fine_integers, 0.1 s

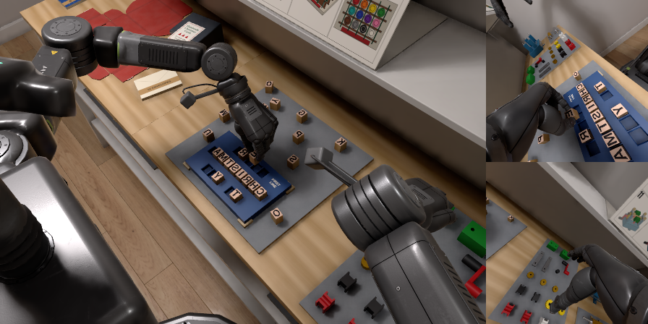R 434 -211 1032, 0 0 -100, 100 0 0, 96, tips 15 -12 123, 21 106 124, 4 106 125, -13 107 122, -28 104 102. L 452 160 858, 0 0 -100, 0 100 0, 6, tips 15 -31 125, 16 -59 126, 7 -44 63, -10 -42 56, -22 -42 51. Base. Camera 115 -338 1612, 32 52 -79, 77 -63 -11
43429,-21053,103161,-22205,-22202,46,9600,1496,-1205,12306,2111,10564,12424,395,10632,12533,-1254,10668,12163,-2814,10435,10223,45226,16016,85767,59,-31378,72,583,1512,-3114,12456,1552,-5947,12596,687,-4445,6305,-967,-4232,5611,-2192,-4187,5064,0,0,0

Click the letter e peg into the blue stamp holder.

43437,-21036,103160,-22200,-22196,36,9600,1492,-1200,12307,2113,10562,12425,393,10631,12533,-1256,10666,12164,-2815,10434,10224,45091,15850,85156,196,-31367,72,0,1604,-4042,12230,1667,-5020,12320,683,-4450,6301,-976,-4248,5600,-2160,-4190,5052,3,2,0
